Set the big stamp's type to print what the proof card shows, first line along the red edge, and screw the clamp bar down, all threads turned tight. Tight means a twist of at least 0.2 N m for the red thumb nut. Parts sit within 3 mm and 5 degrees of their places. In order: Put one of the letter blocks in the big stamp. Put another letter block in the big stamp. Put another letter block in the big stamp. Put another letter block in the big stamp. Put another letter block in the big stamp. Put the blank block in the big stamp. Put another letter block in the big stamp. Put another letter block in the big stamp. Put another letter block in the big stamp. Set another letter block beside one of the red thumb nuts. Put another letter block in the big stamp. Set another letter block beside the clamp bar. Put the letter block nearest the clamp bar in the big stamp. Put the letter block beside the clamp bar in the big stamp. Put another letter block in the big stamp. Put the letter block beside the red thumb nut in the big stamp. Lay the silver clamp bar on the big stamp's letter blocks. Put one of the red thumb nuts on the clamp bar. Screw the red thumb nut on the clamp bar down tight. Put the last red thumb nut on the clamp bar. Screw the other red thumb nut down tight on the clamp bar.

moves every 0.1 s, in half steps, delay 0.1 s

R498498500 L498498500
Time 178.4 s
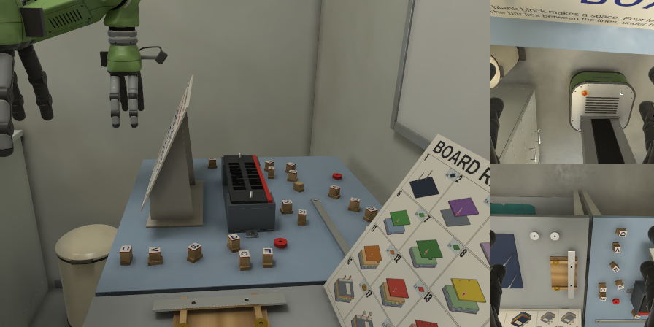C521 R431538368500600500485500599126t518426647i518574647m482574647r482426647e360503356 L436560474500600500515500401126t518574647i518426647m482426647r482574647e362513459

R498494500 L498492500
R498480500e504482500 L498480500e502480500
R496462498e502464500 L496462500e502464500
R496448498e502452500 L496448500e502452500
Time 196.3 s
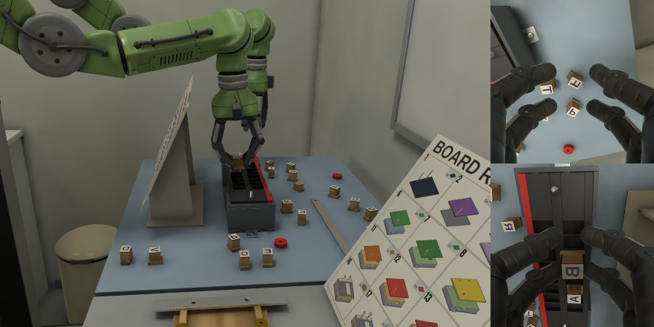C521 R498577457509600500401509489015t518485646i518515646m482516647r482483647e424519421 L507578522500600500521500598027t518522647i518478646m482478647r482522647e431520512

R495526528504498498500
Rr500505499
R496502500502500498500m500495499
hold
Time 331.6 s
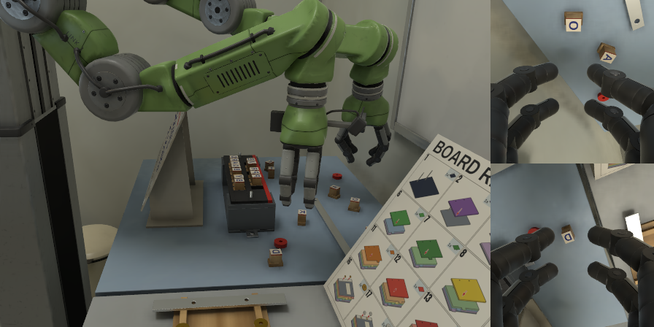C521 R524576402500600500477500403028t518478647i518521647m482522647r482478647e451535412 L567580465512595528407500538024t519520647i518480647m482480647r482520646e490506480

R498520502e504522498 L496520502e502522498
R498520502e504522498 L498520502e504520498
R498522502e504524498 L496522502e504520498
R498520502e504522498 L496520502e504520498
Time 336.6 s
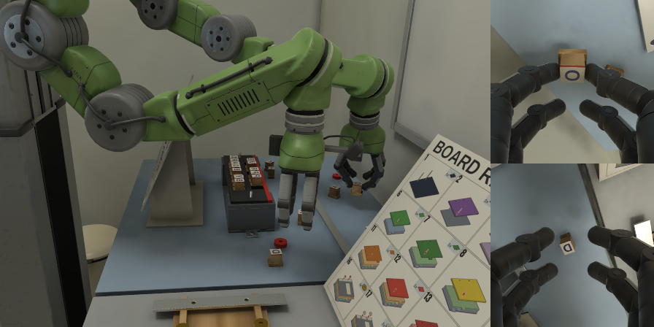C521 R524581402500600500477500403028t518478647i518521647m482522647r482478647e451543412 L567591465511595529407500537017t519516647i518483647m482486646r482516646e491516481

R498454500e504454500 L496454504e504448498
R500454502e504454500 L498454502t500496499i500505498m500502500r500498499e504448498
R500454502e504454500 L498454502i500506498r500497499e504452498
R498454502e502456500 L496454502t500495498i500507498m500504499r500497499e502454500
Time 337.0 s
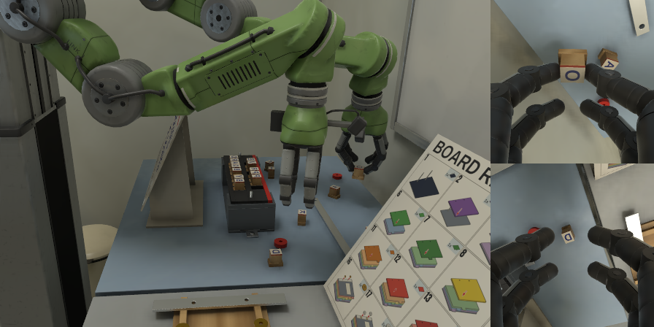C521 R524572402500600500477500403028t518478647i518521647m482522647r482478647e452533412 L567581466511595529407500537016t519516647i518483647m482487646r482514646e491506480

R496454502e502456500 L494454502m500502499e502454500
R496456502e502456500 L496454502t500496499i500505499m500500499r500501500e504450498
R498464502e502462500 L498464502t500497499m500498500e506450498
R498478502e502474500 L498478504i500505499m500498501e506462498
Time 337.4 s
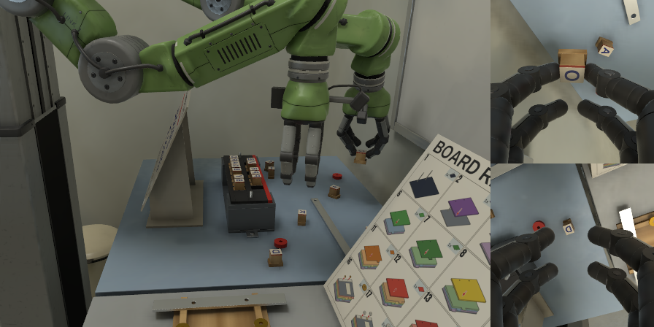C521 R524564402500600500477500403028t518478647i518521647m482522647r482478647e451526412 L566573465511595529407500537016t519516647i518483647m482488645r482514646e491499480

Li500504498r500501500e502482498
R498498502
Lt500497499
Li500506499m500501500r500499500
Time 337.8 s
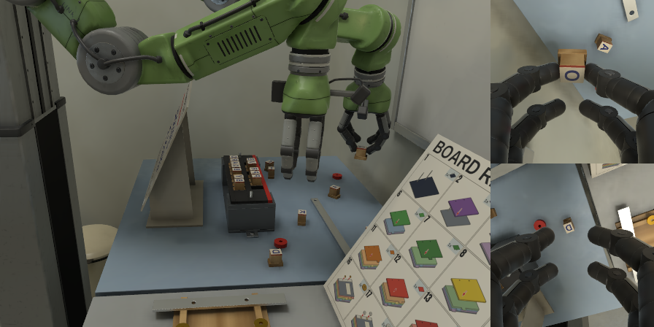C521 R524562402500600500477500403028t518478647i518521647m482522647r482478647e451523412 L567572466511595529407500537017t519516647i518483647m482486646r482515646e491495480

Lt500496498i500507498m500502499r500498499
L488490503500498500500
L470476507500494502500r500499500
L439474511500490502500t500495498i500508497m500502499r500498499
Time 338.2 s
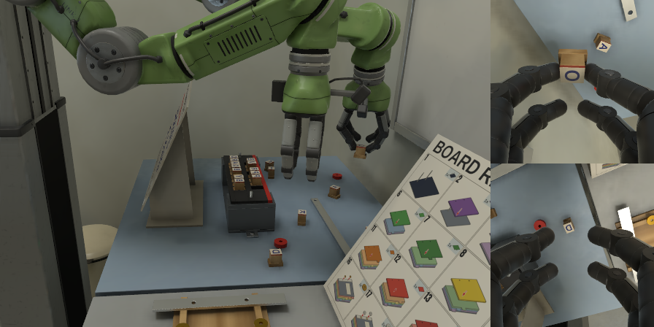C521 R524562402500600500477500403028t518478647i518521647m482522647r482478647e451523412 L565571466511595529407500536016t519516646i518484647m482488645r482513645e491495481

L403488518502482504500t500493498i500510497m500504499r500496499e427570525
L375508525502474506500m500504499r500496499
L367516524504468508500i500511496
L369518524504464510500t500494498i500509497m500501500r500499500
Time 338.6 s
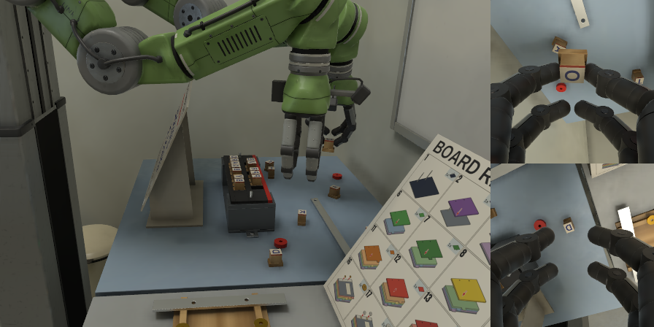C521 R524562402500600500477500403028t518478647i518521647m482522647r482478647e451523412 L542570470503595530402497520015t519515647i518484647m482492644r482509644e471511487

L371520524502464510500t500495499i500507498m500498501r500503501
L373524524502466510500t500496499i500506498m500496501r500504501
L375524524502470510500t500497499i500505499m500495502r500505502
L395528521502476508500i500504499m500496501
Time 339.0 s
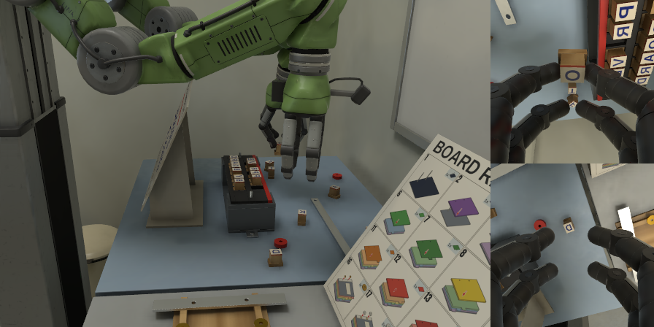C521 R524562402500600500477500403028t518478647i518521647m482522647r482478647e451523412 L515574475491595530400492497016t519516647i518484647m482489645r482513645e454516495

L429534513500484506500t500497499m500497501r500503501
L466530506500492504500t500498499
L488518503i500503499m500498500r500502500
hold
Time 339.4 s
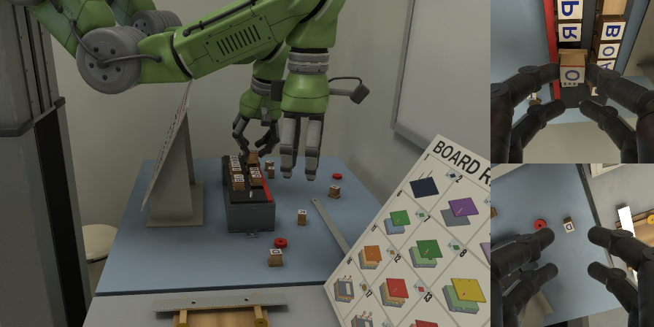C521 R524562402500600500477500403028t518478647i518521647m482522647r482478647e451523412 L506580476487595529401490490017t519516647i518483647m482486646r482515646e448518498

Lt500497499i500504499m500499500r500500499
Lt500495498i500507497m500503499r500497499
L496504502t500494498i500509497m500506499r500494499
L496518504500500498500t500493497i500510496m500506498r500494498
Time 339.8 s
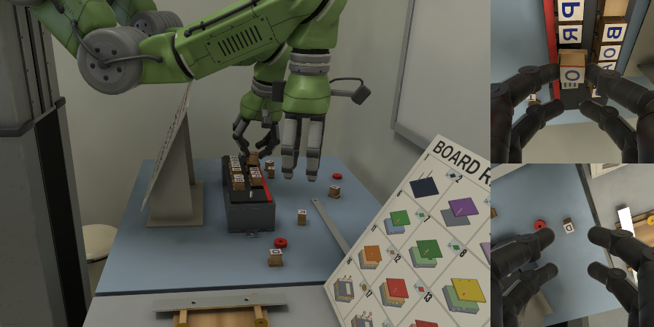C521 R524562402500600500477500403028t518478647i518521647m482522647r482478647e451523412 L506580476487595529401489489016t519516647i518484647m482487645r482514645e448518498

L498528504t500493498r500496499
L498526504500500498500t500495499i500508498m500501500r500500499
L498516502i500507498m500498501r500502501
L498508500t500496498i500505498m500497501r500503501
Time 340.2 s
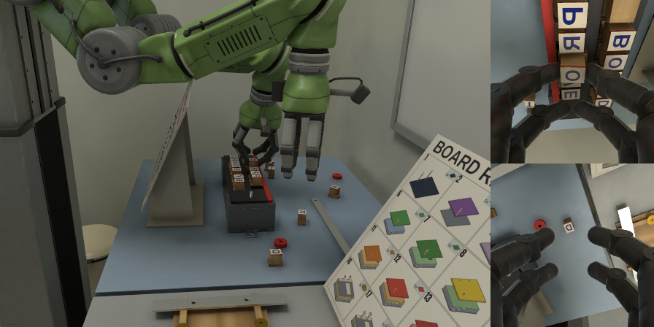C521 R524562402500600500477500403028t518478647i518521647m482522647r482478647e451523412 L506585477487595530401490489016t519516647i518484647m482491644r482510644e448520498

L498504500t500497499m500497501r500504502
L502502502i500504499m500497501
L502502502500500496500r500503501
L496506502500500490500t500497499
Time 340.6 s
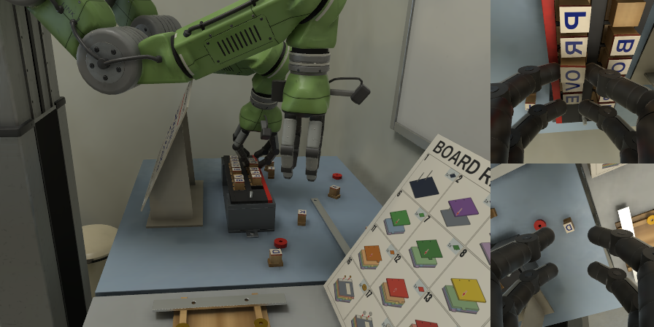C521 R524562402500600500477500403028t518478647i518521647m482522647r482478647e451523412 L506586477488595530401491489017t519516647i518483647m482487646r482514646e448520498

L492506500500500490500i500503499m500498500
L494502500500500494500t500498499r500501500
hold
Lt500497499i500505498m500501500r500499500
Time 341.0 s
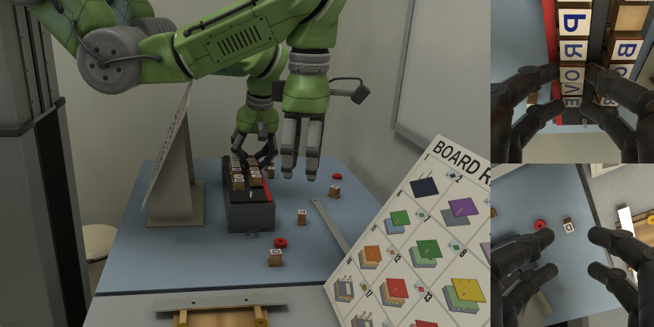C521 R524562402500600500477500403028t518478647i518521647m482522647r482478647e451523412 L506587477493595530401496489017t519516647i518483647m482486646r482516646e445522499

Lt500495498i500508497m500504499r500496499
Lt500497499i500504499m500502499r500498499
Lt500499500i500500501m500499500r500501500
Lt500501500i500498500m500497500r500503500
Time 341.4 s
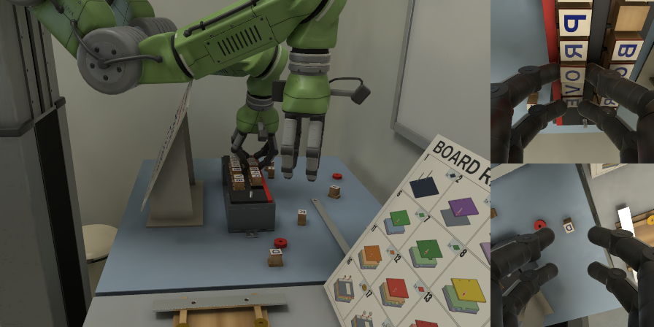C521 R524562402500600500477500403028t518478647i518521647m482522647r482478647e451523412 L506587477493595530401496489017t519516647i518483647m482488645r482513645e445522499

Lt500502500i500498500m500496501r500504501
Lt500503500i500498500m500496501r500504501
L498500502t500503500i500497500m500496501r500504501
hold
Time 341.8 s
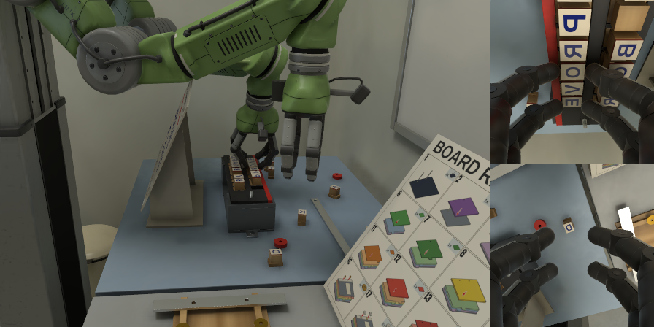C521 R524562402500600500477500403028t518478647i518521647m482522647r482478647e451523412 L506587477493595530401496489023t519519647i518480647m482483646r482518646e445522499

Li500499499m500497500
hold
Lm500498500
L498496500
L498488500
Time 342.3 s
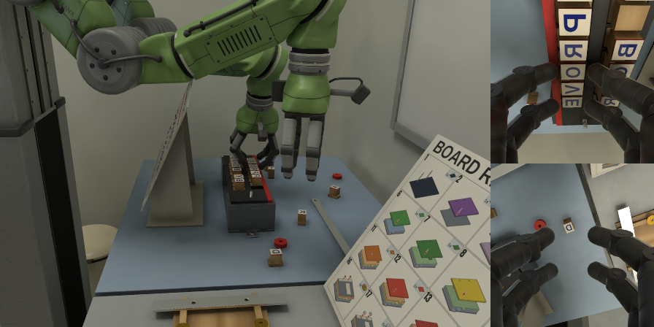C521 R524562402500600500477500403028t518478647i518521647m482522647r482478647e451523412 L506587477493595530401496489025t519520647i518480647m482480646r482520646e445522499

L498474502500504500500e498498500
L502456502500510500500e498496502
L512448501500532500500e496496500
Re502498500 L530454499500570498500e492508502
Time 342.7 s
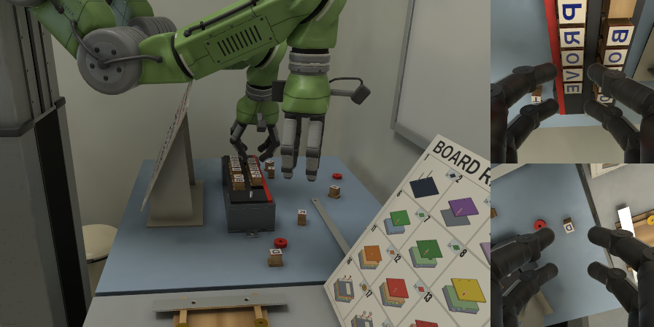C521 R524562402500600500477500403028t518478647i518521647m482522647r482478647e451523412 L507579477496595530400496500025t519520647i518480647m482480646r482520646e445521500

L542464500500600498500
L544472502500612500500
L544474504500614498500
L542478504500616498500
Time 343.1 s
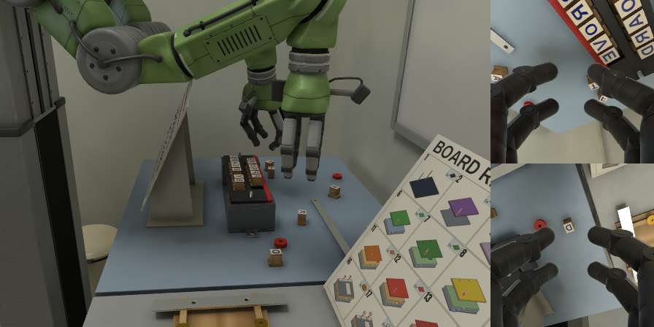C521 R524562402500600500477500403028t518478647i518521647m482522647r482478647e451523412 L517573476518595524427497568025t519520647i518480647m482480646r482520647e441525502

L540480504500616498500
L540482504500616498500
L540482504500616498500
L540482506500616498500
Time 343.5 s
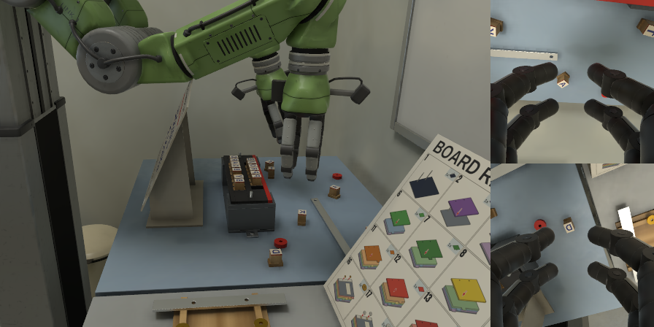C521 R524562402500600500477500403028t518478647i518521647m482522647r482478647e451523412 L525570476530595505491498600025t519520647i518480647m482480646r482520647e439528505

L540482504498618500500
L540484504498618500500
L544480504498616500500
L546480502500616500500
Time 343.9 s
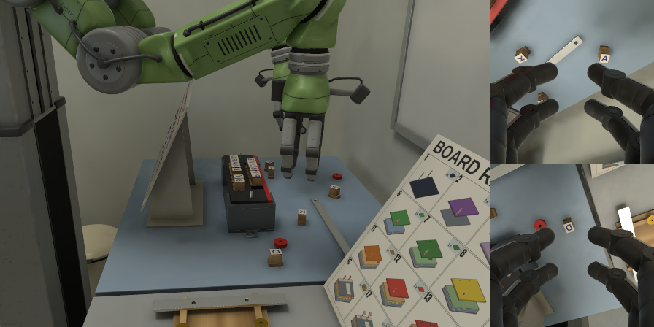C521 R524562402500600500477500403028t518478647i518521647m482522647r482478647e451523412 L535566476521595477575499566025t519520647i518479647m482480646r482520647e449526507

R498498500 L546480502500616500500
L548480500498616500500
L550478500498614500500
L552478500500610500500
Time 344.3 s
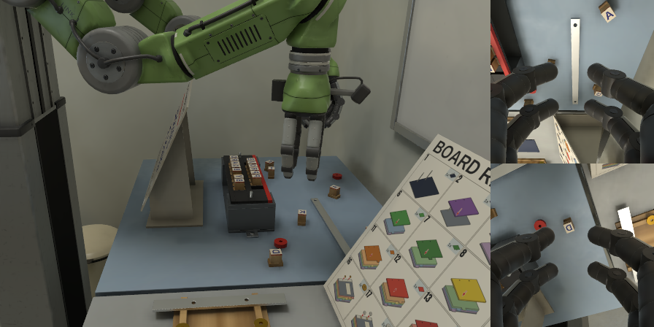C521 R524562402500600500477500403028t518478647i518521647m482522647r482478647e451523412 L545562476496595469599500489025t519520647i518480647m482480646r482520647e472517506

L550478500500598500500
L542478498500578498500
L528482499500552498500
L512490501502524498500
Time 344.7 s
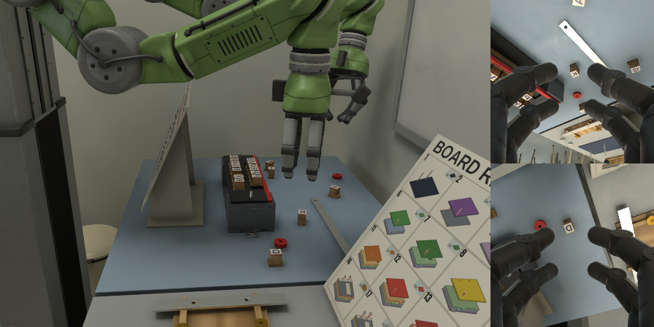C521 R525562402500600500477500403028t518478647i518521647m482522647r482478647e451523412 L553559476480595475579501439025t519520647i518480647m482480646r482520647e487506503

hold
hold
hold
R493498472
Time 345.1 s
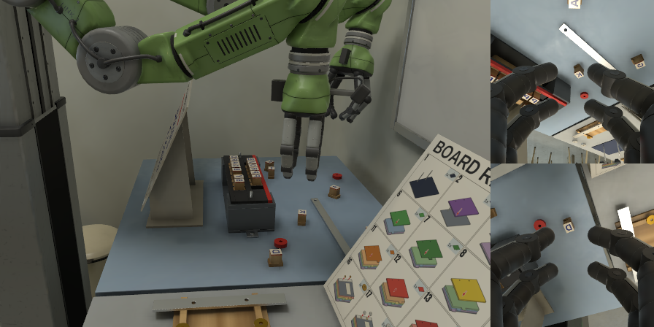C521 R524562402500600500477500403028t518478647i518521647m482522647r482478647e451523412 L554558476479595477575501434025t519520647i518480647m482480646r482520647e491503502

R491498436e500484490
R486498401e499468484 Le502504500
R483496383e505460480 Le502510500
R479498377e511464474 Le502510500
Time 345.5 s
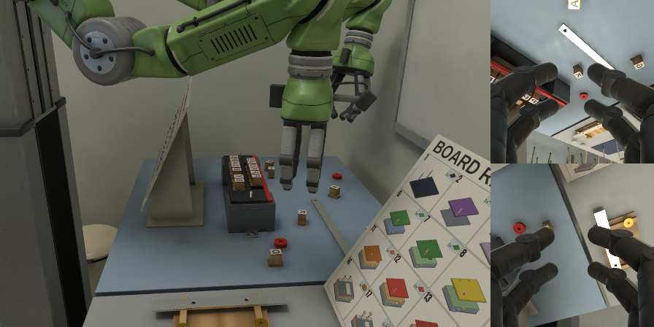C521 R522562387500600501477501403028t518478647i518521647m482522647r482478647e451519410 L554558476479595477575501434025t519520647i518480647m482480646r482520647e491502502

R481494379e517470471 Le502502500
R482496401
R487496429
R494496464
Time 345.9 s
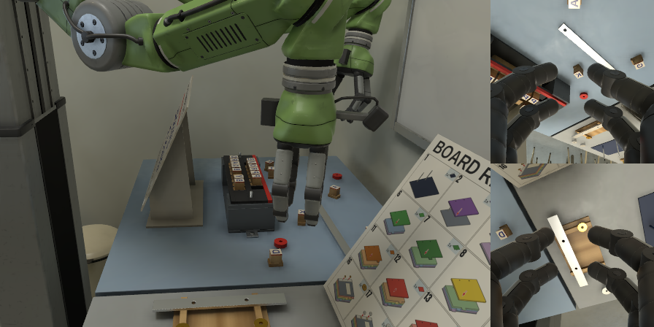C521 R519562363500600501477501403028t518478647i518521647m482522647r482478647e454513403 L554558476479595477575501434025t519520647i518480647m482480646r482520647e491504502

R497496488
hold
hold
R498498502498500500500
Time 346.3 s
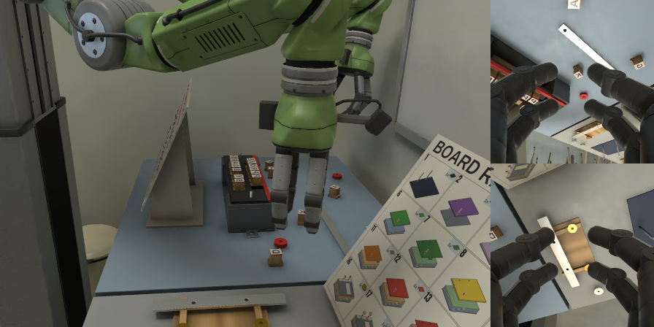C521 R519562361500600500477500403028t518478647i518521647m482522647r482478647e455513403 L554558476479595477575501434025t519520647i518480647m482480646r482520647e491504502

hold
R498502502 L498500500
R498510502e504512498 L498510502e502504500
R498522502e504524498 L496522502e502516500
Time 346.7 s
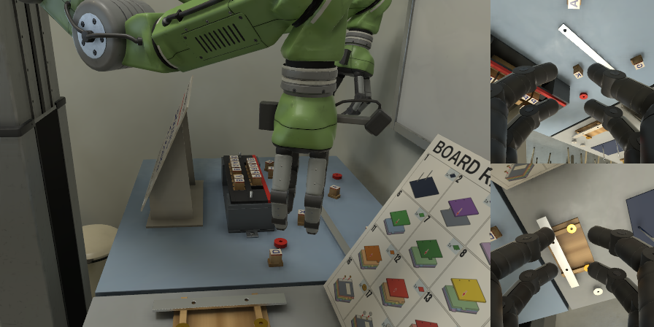C521 R519563361500600500477500403028t518478647i518521647m482522647r482478647e455514403 L554559476479595477575501434025t519520647i518480647m482480646r482520647e491504502

R498534502e502532498 L496536502e500526500
R498534502e502530500 L498534502e500528500
R498528502e502528500 L498530502e502528500
R498526502e502528500 L498526502e502528500
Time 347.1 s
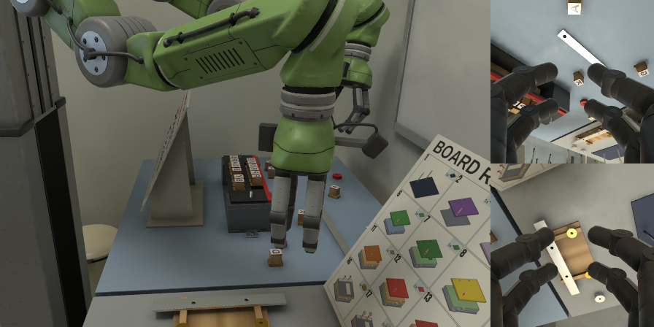C521 R519570361500600500477500403028t518478647i518521647m482522647r482478647e454520403 L554566476479595477575501434025t519520647i518480647m482480646r482520647e491510502

R498528502e502532498 L496528502e502528500
R498528502e502530498 L496526502e502528500
R498526502e504530498 L496526502e502528500
R498526502e502528498 L498526502e502528500
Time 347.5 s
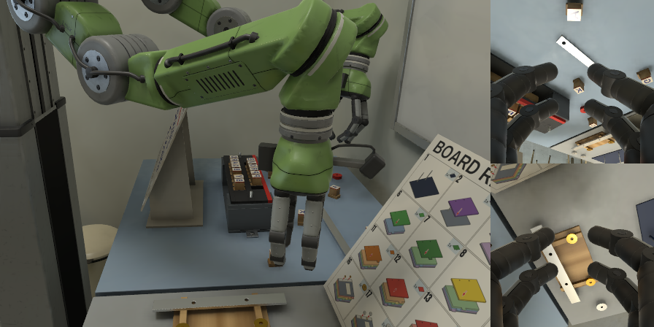C521 R519576361500600500477500403028t518478647i518521647m482522647r482478647e454526403 L554572476479595477575501434025t519520647i518480647m482480646r482520647e491517502

R498530502e502530498 L498530502e502528500
R498530502e502530500 L498530502e502528500
R498528500e502530498 L496530502e502528500
R498524500e504528498 L496524502e502526500
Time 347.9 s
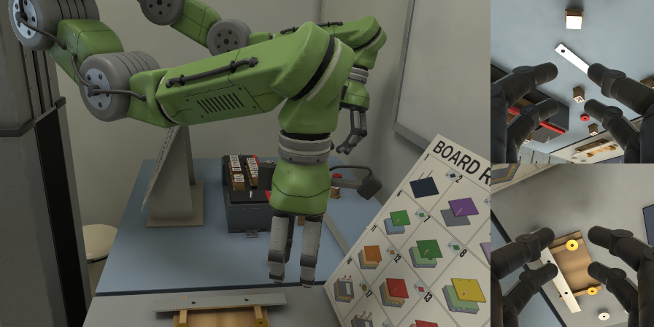C521 R519582361500600500477500403028t518478647i518521647m482522647r482478647e454533403 L554579476479595477575501434025t519520647i518480647m482480646r482520647e491523502

R498524502e502526500 L498524502e502526500
R498524502e502528498 L498524502e504526500
R496530502e502532498 L496530502e502528500
R498528502e502530500 L498528502e502528500
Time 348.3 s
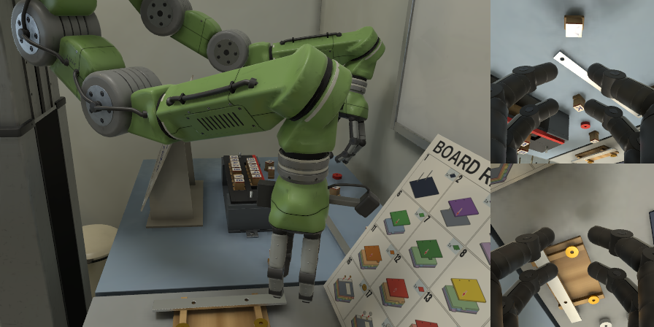C521 R519588361500600500477500403028t518478647i518521647m482522647r482478647e454539403 L554585476479595477575501434025t519520647i518480647m482480646r482520647e491529502

R498528502e502530498 L498530502e502528500
R498526502e502528498 L498526502e502528500
R498526502e502528498 L496526502e502528500
R498526502e502528498 L498526500e502528500
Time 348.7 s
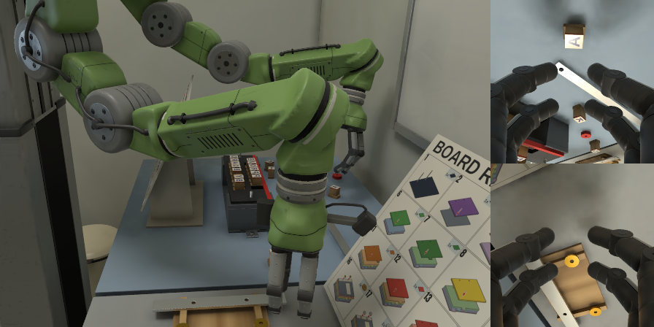C521 R519594361500600500477500403028t518478647i518521647m482522647r482478647e454545403 L554591476479595477575501434025t519520647i518480647m482480646r482520647e491535502

R498528502e502530498 L498528500e502528500
R498530502e502530498 L498528502e502528500
R498526500e502530498 L496526502e502528500
R498518500e504526498 L496518502e502526500
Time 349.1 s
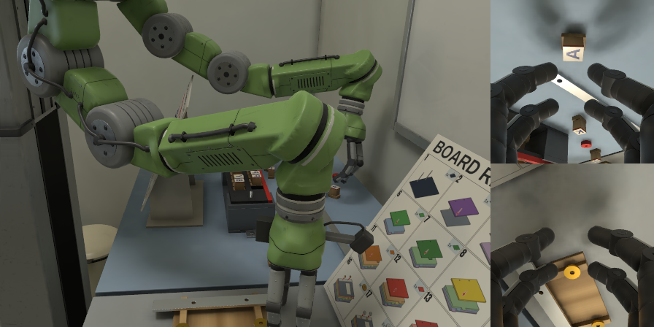C521 R519601361500600500477500403028t518478647i518521647m482522647r482478647e455551403 L554597476479595477575501434025t519520647i518480647m482480646r482520647e491541502

Re504516498 Le502516500
L498500502
hold
hold
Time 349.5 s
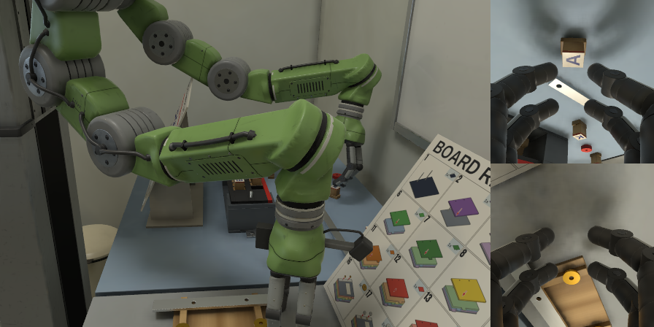C521 R519601361500600500477500403028t518478647i518521647m482522647r482478647e455553403 L554598476479595477575501434025t519520647i518480647m482480646r482520647e491544502

hold
L498512502498502498500t500502499i500499500m500498500r500502500
L498524502
L496526502t500501500i500499500r500502500
L498518502i500499500
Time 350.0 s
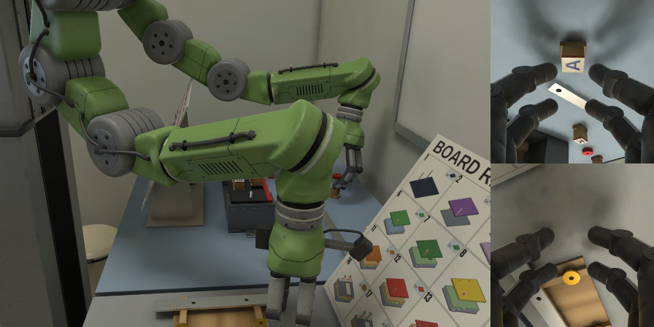C521 R519602361500600500477500403028t518478647i518521647m482522647r482478647e455553403 L554601476479595476575500434027t519522646i518479647m482479646r482521647e490544502

L496510502
hold
hold
hold
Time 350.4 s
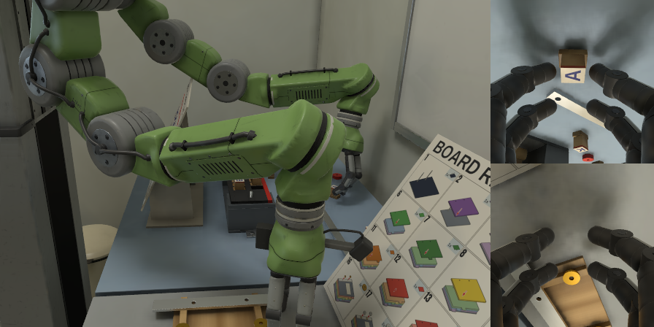C521 R519602361500600500477500403028t518478647i518521647m482522647r482478647e455553403 L554604476480595477575500434028t519522647i518478647m482478646r482522647e490545502

Lt500497500i500503500m500502500r500497500
Lt500495500i500505500m500504500r500495500
Lt500495500i500505500r500495500
Lt500496500i500505500m500504501r500495500
Li500503500m500504501r500497500
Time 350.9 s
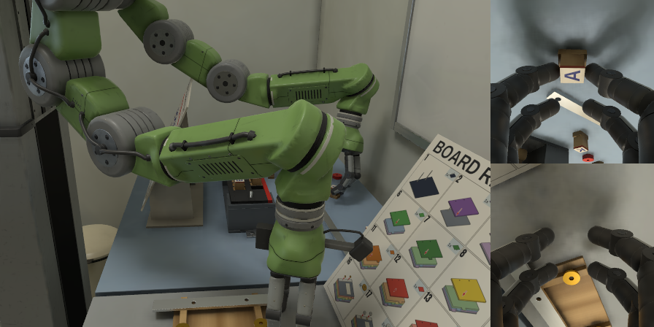C521 R519602361500600500477500403028t518478647i518521647m482522647r482478647e455553403 L554604476480595477575500434018t519517647i518482647m482482646r482517647e490545502

Lt500494498i500508497m500507498r500492497
Lt500489495i500516493m500514494r500486494
Lm500511494
Lt500491497i500513496m500506498r500494498
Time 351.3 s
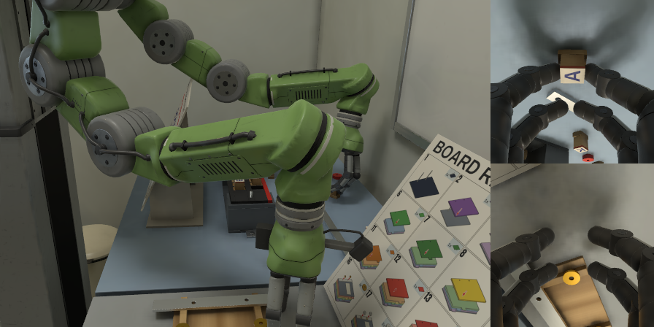C521 R519602361500600500477500403028t518478647i518521647m482522647r482478647e455553403 L554604476480595477575500434015t519515646i518484646m482493643r482506642e490545502

Lt500492497i500511496m500500501r500499500
Lt500493498i500510497m500499501r500500501
Lt500494498i500508497m500498500r500502501
R498492502e502494500 L498492502t500495499i500507498m500497501r500504502e502490500
R498480502e502482500 L498480502t500496499i500505499m500496502r500505502e502480500
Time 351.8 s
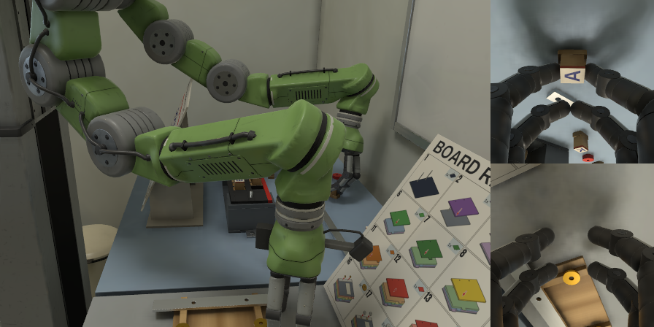C521 R519601361500600500477500403028t518478647i518521647m482522647r482478647e455553403 L554603476480595477575500434016t519516647i518484646m482490644r482508644e490545502

R498466502e502468500 L498464502i500504499m500496502e502466500
R498454502e502458498 L498454502t500497499i500504499m500496501r500503501e502458500
R498444502e502452498 L498444500i500504499r500503501e502452500
R498446502e502452498 L496446500t500498499i500503499m500497500e502452500
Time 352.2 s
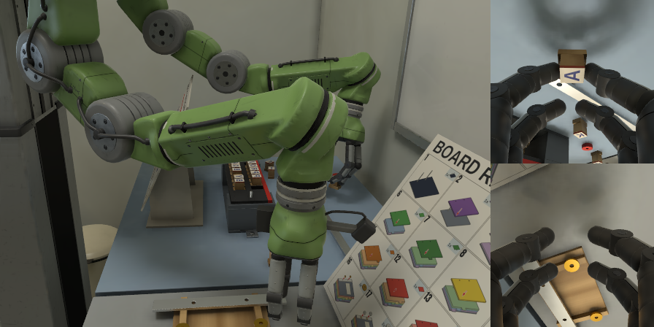C521 R519592361500600500477500403028t518478647i518521647m482522647r482478647e455544403 L554594476480595476575499434017t519516647i518483647m482486646r482512646e490537502

R498450502e502454498 L496448502e502452500
R498454502e502456498 L496454502r500501500e502452500
R498456502e502456500 L498456502t500496499i500505498m500501500r500499499e502452500
R498452502e502454500 L498454502t500495499i500507498m500503500r500497499e502452500
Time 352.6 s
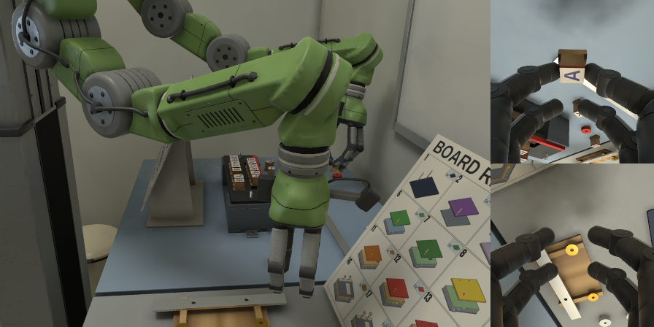C521 R519584361500600500477500403028t518478647i518521647m482522647r482478647e455537403 L554586476480595477575500434017t519516647i518483647m482484646r482513646e490530502

R496454502e502454500 L498454502t500494498i500508498m500505499r500496499e502452500
R496452502e502454498 L498450502e502452500
R498456502e502456498 L496454502t500496499i500507498m500501500r500499500e502454500
R498454502e502456498 L496454502i500506498m500499500r500501500e502454500
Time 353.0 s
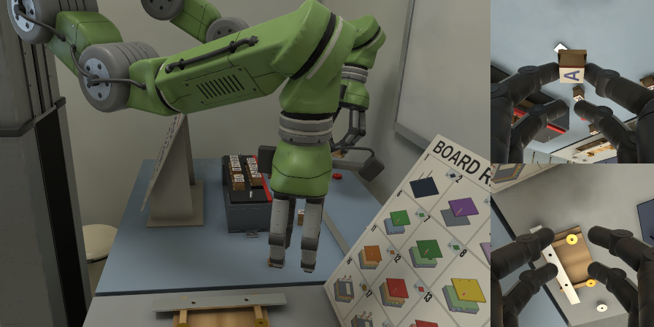C521 R519573361500600500477500403028t518478647i518521647m482522647r482478647e455525403 L554575476480595477575500434016t519515647i518483647m482488645r482510645e490518502

R498456502e502456498 L496456502t500497499i500505498m500498501r500502501e502452500
R498456500e502456498 L498456502i500504499m500497501r500503501e502452500
R498460500e502458498 L498462502t500498499m500497501r500503501e502454500
R498470502e500466500 L498472502i500503499e502462500
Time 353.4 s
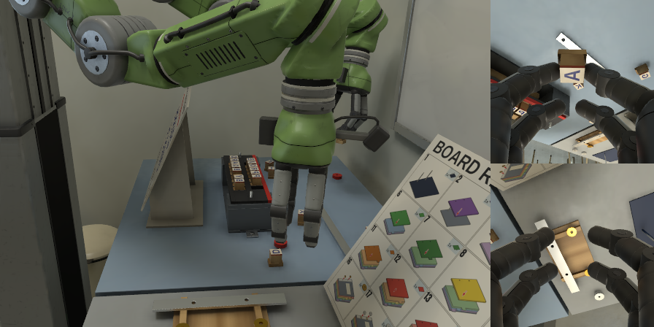C521 R519564361500600500477500403028t518478647i518521647m482522647r482478647e455516403 L554566476480595476575500434017t519516647i518483647m482486646r482512646e490509502

L496484502m500498500r500502500e502478500
hold
Li500503499
Lt500497499i500504499m500501500
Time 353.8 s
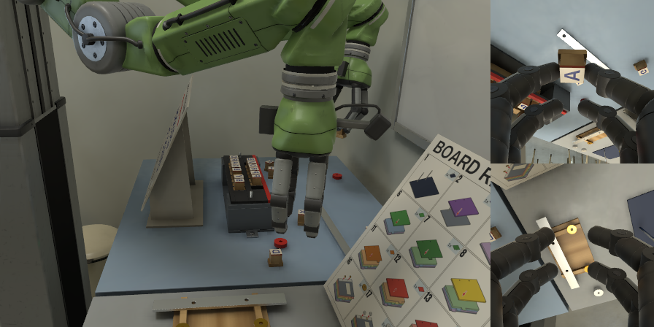C521 R519563361500600500477500403028t518478647i518521647m482522647r482478647e455514403 L554565476480595477575500434017t519516647i518483647m482484646r482514646e490506502

Lt500496498i500506498m500502499r500498499
L498496502m500503499r500497499
L494476500500486500500
L488452499500466498500t500495498i500509497m500504499r500496499
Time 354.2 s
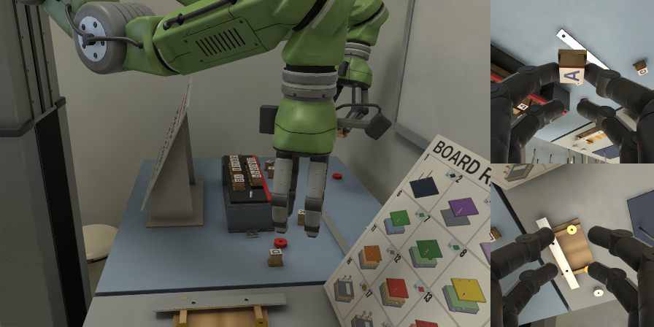C521 R519563361500600500477500403028t518478647i518521647m482522647r482478647e455514403 L554563475480595476577500436016t519516646i518483647m482486645r482512645e489507502

L470442493500436498500t500494498i500510497m500504499r500496499
R496496502 L449446484498408498500
L431460475498392498500i500508497m500501500
L427474471498386498500t500495498i500507497m500499500r500501500
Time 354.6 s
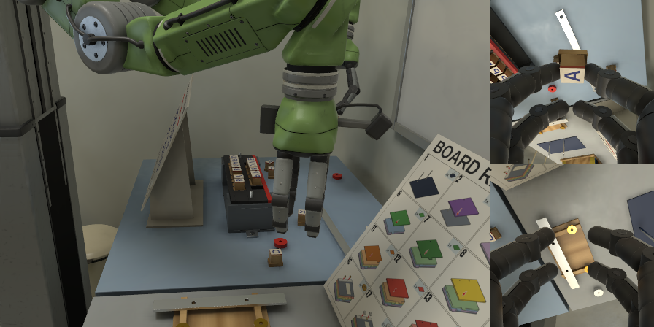C521 R519563361500600500477500403028t518478647i518521647m482522647r482478647e455514403 L546553472500595470599497490016t519516647i518484647m482490644r482508644e473516504

L429488471498384500500t500496499i500506498m500497501r500503501
L433494471500384500500i500505498m500497501
L437498471500384500500
L439500471500384498500t500496499e433516487
